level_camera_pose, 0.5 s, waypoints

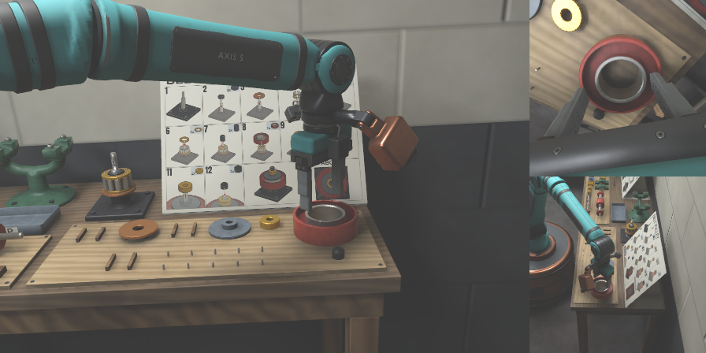R 84 346 793, -1 100 0, 70 0 71, 78. Camera 418, -2 36 93, 100 5 0
R521587448499600500570500571078

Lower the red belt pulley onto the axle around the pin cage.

R523589448500600500570500572078
